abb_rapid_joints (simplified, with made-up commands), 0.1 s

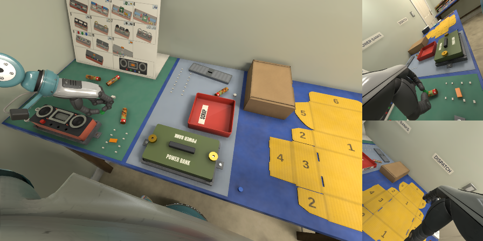R joints -8 75 76 125 95 -112 22, 314 -453 312, 0 0 -100, 100 0 0, 96, tips 15 -12 123, 21 106 124, 4 106 125. L joints 78 106 -86 130 111 -37 -38, 351 346 84, 4 -9 -100, -67 74 -9, 1, tips 17 -34 107, 18 -56 108, 7 -45 62. Torso joints 251. Base. Head 18 57. Camera 157 22 470, 52 17 -84, 31 -95 0
T_ROB_R: MoveAbsJ [-7.6,74.5,75.7,125.5,94.5,-111.5,22.2], v10, fine, tool0;
T_ROB_R: g_MoveTo 96.0;
T_ROB_R: Set_thumb [15.0,-12.0,123.1];
T_ROB_R: Set_index [21.2,105.6,124.3];
T_ROB_R: Set_middle [4.0,106.3,125.3];
T_ROB_L: MoveAbsJ [78.5,106.0,-85.7,130.3,110.9,-37.1,-38.5], v10, fine, tool0;
T_ROB_L: g_MoveTo 1.4;
T_ROB_L: Set_thumb [17.3,-34.0,106.9];
T_ROB_L: Set_index [18.5,-55.9,108.5];
T_ROB_L: Set_middle [6.7,-44.8,62.3];
Set_torso [251.2];
Set_base [0.0,0.0,0.0];
Set_head [18.1,57.0];

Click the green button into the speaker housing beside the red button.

T_ROB_R: MoveAbsJ [-7.6,74.6,75.8,125.4,94.6,-111.6,22.2], v10, fine, tool0;
T_ROB_L: MoveAbsJ [81.9,113.1,-90.1,124.3,123.2,-42.2,-55.7], v400, fine, tool0;
T_ROB_L: g_MoveTo 0.4;
T_ROB_L: Set_thumb [18.0,-41.9,103.3];
T_ROB_L: Set_index [19.9,-48.3,104.2];
T_ROB_L: Set_middle [6.7,-44.8,62.2];
